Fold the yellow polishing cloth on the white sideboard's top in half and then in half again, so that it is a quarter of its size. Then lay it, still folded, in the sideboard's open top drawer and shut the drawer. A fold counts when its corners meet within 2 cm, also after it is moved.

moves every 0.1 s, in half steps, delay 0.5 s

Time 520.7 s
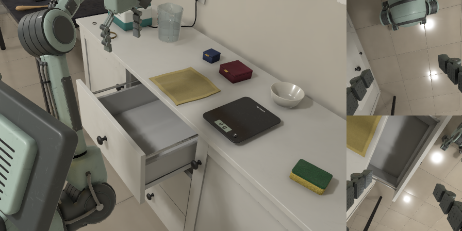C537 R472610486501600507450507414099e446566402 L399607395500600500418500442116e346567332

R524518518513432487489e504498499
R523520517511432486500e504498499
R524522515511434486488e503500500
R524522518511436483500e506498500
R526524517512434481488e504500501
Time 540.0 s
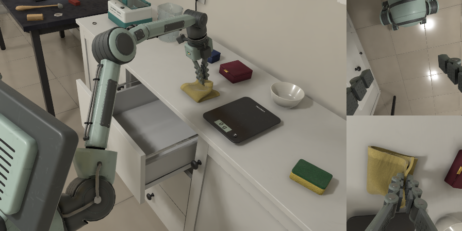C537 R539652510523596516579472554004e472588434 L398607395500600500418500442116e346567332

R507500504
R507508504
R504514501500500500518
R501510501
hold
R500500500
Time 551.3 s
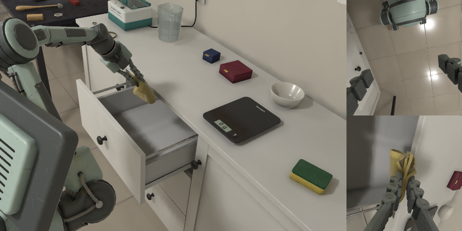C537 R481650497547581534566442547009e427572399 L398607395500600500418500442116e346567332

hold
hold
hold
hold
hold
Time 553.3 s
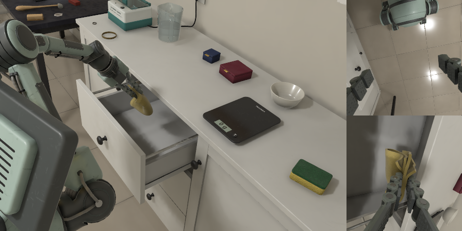C537 R480667496551578536563437546009e424578406 L398607395500600500418500442116e346567332

R549574533506498494500
R528566508499500501500
R505556483493500510500
R492548465490498516500
R488544458487498516500
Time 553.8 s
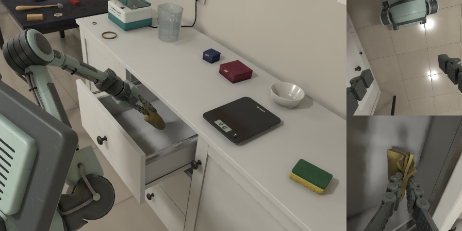C537 R493691505555574539560433543009e427593426 L398607395500600500418500442116e346567332

R487538456486500517500
R488532461487500516500
R493520476493500510500
R497506492494500506527
R490500493492500509500
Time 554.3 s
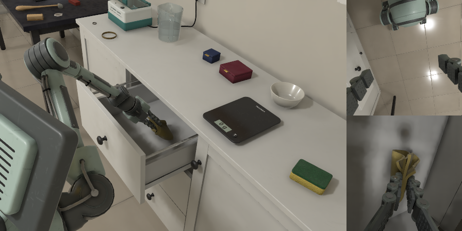C537 R497708503549579536564439546009e434596433 L398607395500600500418500442116e346567332

R481500488489500514500
R486500492492500511500
R496496499497500506524
R497476500499500504500
R492458503497500509510
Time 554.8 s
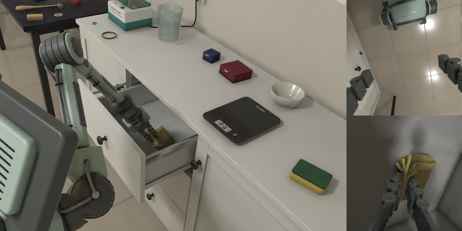C537 R495713496541586529570449551008e443592434 L398607396500600500418500442116e346567332

R485462510495498514500
R482478516492498520504
R480488517490498524500
R480490517492498526500e572498500
R489494511496498516500
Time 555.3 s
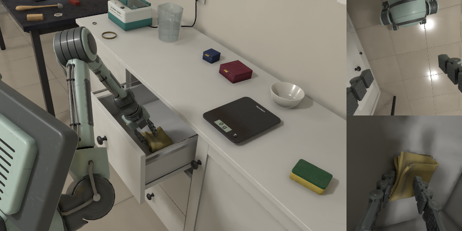C537 R492708495533591525574459553041e453585430 L398607395500600500418500442116e346567332

hold
hold
R500500500
R500500500499500499460
R501504496494502497460
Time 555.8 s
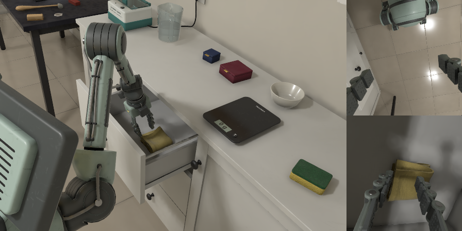C537 R487704499515597519579477556045e471583429 L399607395500600500418500442116e346567332

R504510493491502494460
R504514496490502493500e466518517
R501516501489504492460e458524520
R499520501491504492500e464526520
R499520501494502494500e471522516
R497520503e478520514
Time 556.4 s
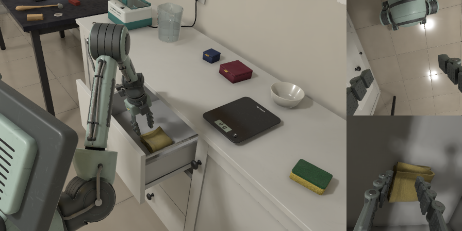C537 R487705498516597516579478557044e469584430 L398607395500600500418500442116e346567332

R496522504499500499500e485518513
R497520506e489516511
R497514506e492512509
R497508503e493508504
R497500503501500501500e497500500
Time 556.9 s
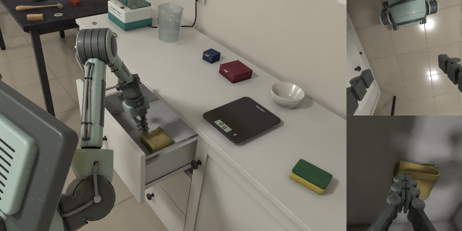C537 R487711498522597508579478557000e460590435 L398607395500600500418500442116e346567332

R499484501503500503500
R499466499506498506500
R500448492513496510500
R501442484519494512500
R501462487511496508500
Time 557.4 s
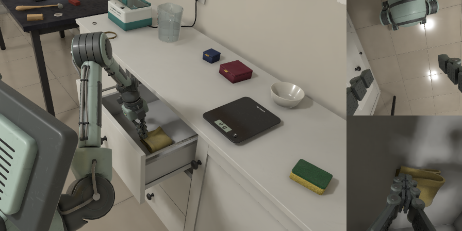C537 R486714499522597507579477557000e458593437 L398607395500600500418500442116e346567332

R501490496503500503500
hold
hold
hold
Re482502502
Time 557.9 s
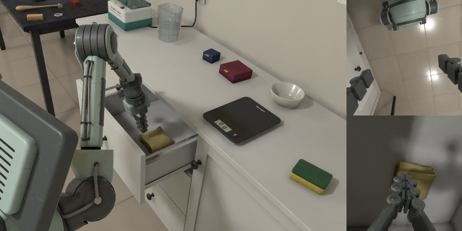C537 R486702497514597519579477557000e465581428 L398607395500600500418500442116e346567332

Re460506503
Re449510504
Re448512505
Re448514505
Re448518505
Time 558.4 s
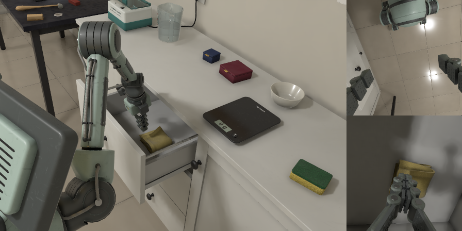C537 R486702497514597519579478557000e464582428 L399607395500600500418500442116e346567332

Re445522505
Re444526506
Re444530506
R500500500e442536505
Re441542506
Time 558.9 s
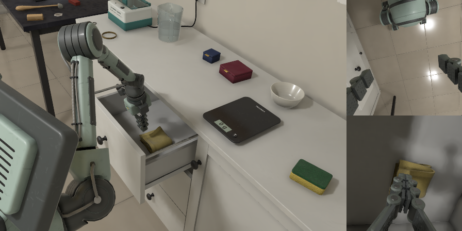C537 R486702497514597519579478557000e449585430 L398607395500600500418500442116e346567332

Re441548506
Re441554506
Re444562506
Re446568506
Re451572505
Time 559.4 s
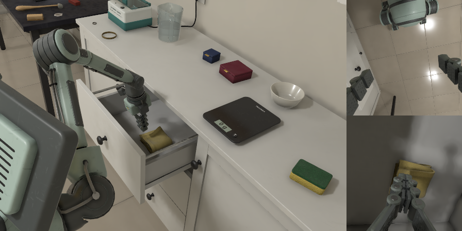C537 R486702497514597519579478557000e433594431 L398607395500600500418500442116e346567332

Re458578506
Re463584506
Re468590505
Re476592505
Re482594502
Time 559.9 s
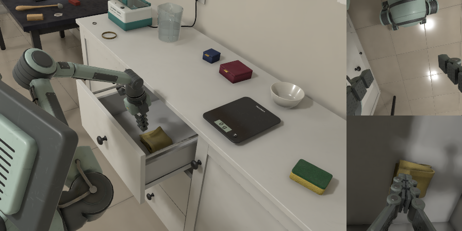C537 R486702497514597519579478557000e418612433 L398607395500600500418500442116e346567332

R496488501500500503500e489574500
R477448503502498510500e497508497 Le501500499
R463414503504498515500
R458398503504498518500
R459398505503498520500
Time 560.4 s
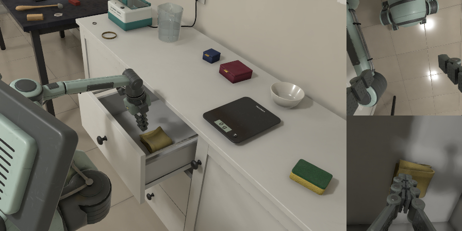C537 R486702497514597519579478557000e410637434 L398607395500600500418500442116e346567332

R459400505503498520500
R455404503503500517500
R445410497504500515500
R433426483504498513500
R419456466503498506500
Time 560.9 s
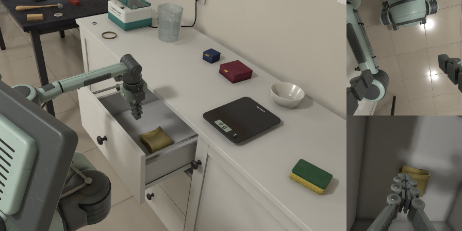C537 R478683498502598522580485558000e410627432 L398607395500600500418500442116e346567332

R416482457503500500500
R430494463503500497500
R450500471e460542467
R457502475500500497500e472604503
R456508477500500497500e479638513
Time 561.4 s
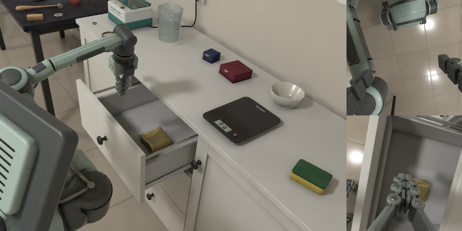C537 R462659496488596526581494558000e405616423 L399607395500600500418500442116e346567332

R452534475503500494500e489662506 Le501500501
R457562478506500491500e500674492
R474586486508498489500e512662481
R497596500510498487500e521638476
R523572517508500489500e524590490
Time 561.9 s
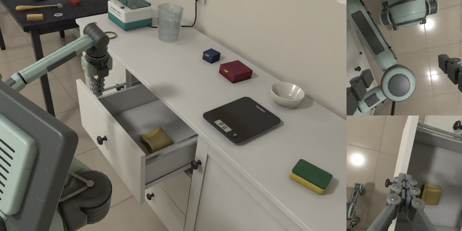C537 R445658487491596528581491558000e393635415 L398607395500600500418500442116e346567332

R541536529508500489500
R556514537511498486500
R564508546511500483500
R581508560514502480500
R587508562515500479500
